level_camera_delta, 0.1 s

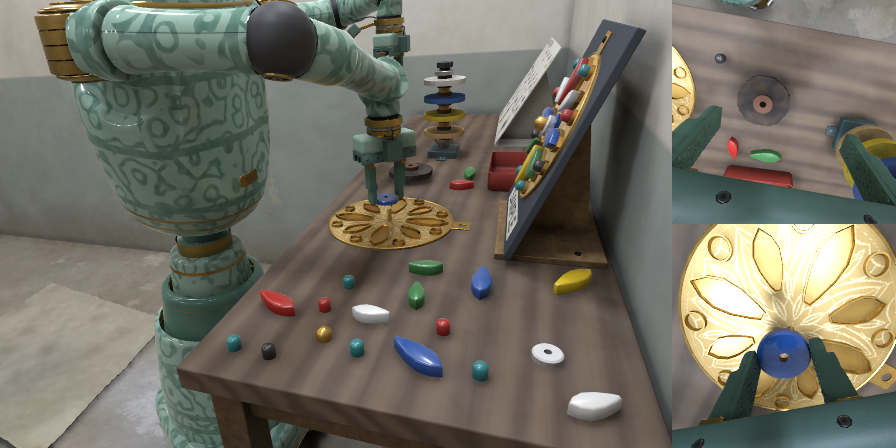R 71 326 854, -1 100 -1, 93 1 36, 46. L 122 167 1165, 1 100 0, 40 0 92, 110. Base. Camera 388, -3 41 91, 100 8 0

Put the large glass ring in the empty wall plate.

R509506508500500499494 L500500500500500500500 B500500500
